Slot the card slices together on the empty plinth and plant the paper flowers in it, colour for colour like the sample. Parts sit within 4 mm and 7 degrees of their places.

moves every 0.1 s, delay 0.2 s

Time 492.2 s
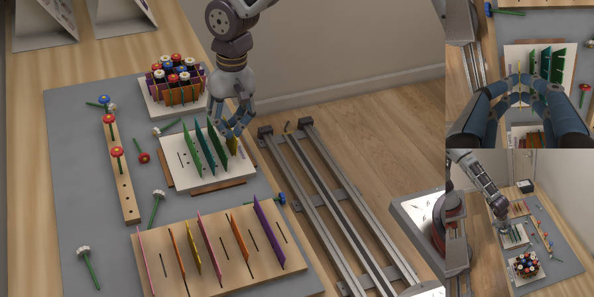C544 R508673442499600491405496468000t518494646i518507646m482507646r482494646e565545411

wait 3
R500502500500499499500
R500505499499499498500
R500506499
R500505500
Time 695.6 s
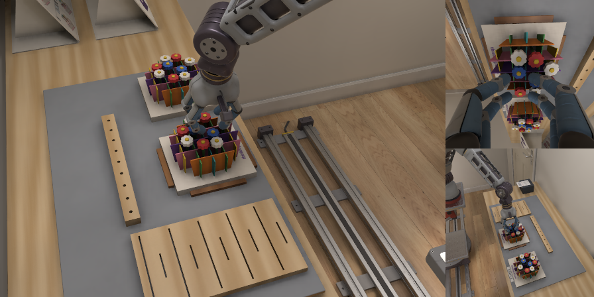C544 R497665440490596526405499468029t518477647i518523646m482522647r482478647e568550385

R476458492479500493500i500507500
R476463492479500493500
R480469493482500494500
R486480496487500495500
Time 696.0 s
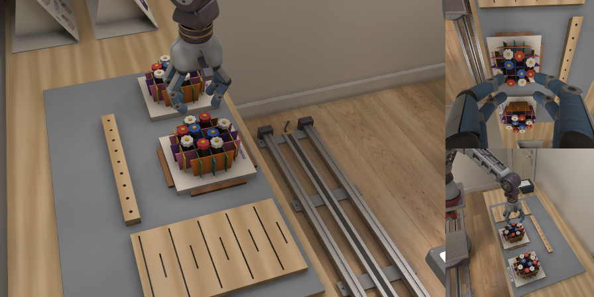C544 R490648437498600503405499468048t518468647i518532646m482532647r482468647e567552387

R491487498491500497500
R496494499
hold
hold
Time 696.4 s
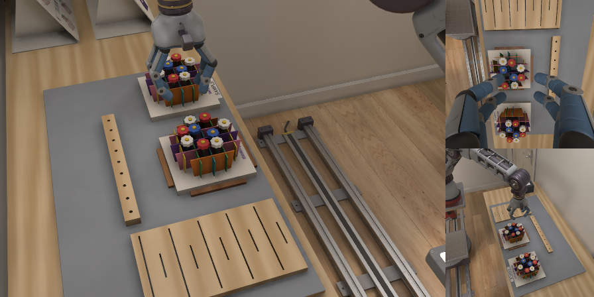C544 R484640435504599487405499468049t518467647i518533646m482533647r482467647e561561393

hold
hold
hold
hold
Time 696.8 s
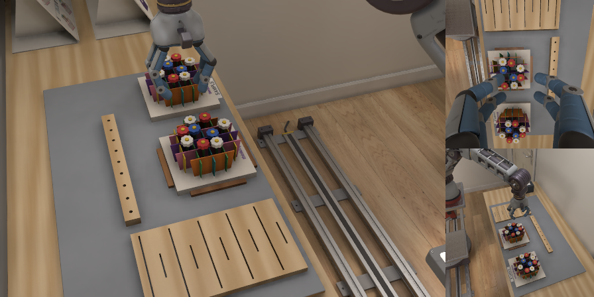C544 R484640435504599487405499468049t518467647i518533646m482533647r482467647e560562393

hold
hold
hold
hold
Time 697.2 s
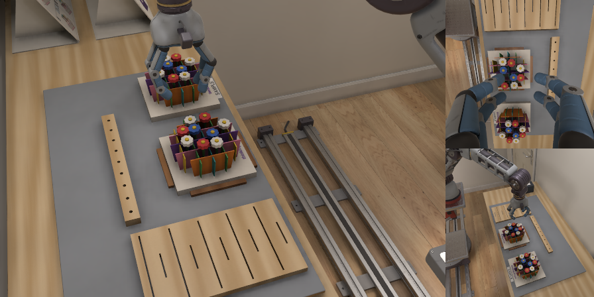C544 R484640435504599487405499468049t518467647i518533646m482533647r482467647e560562393

done
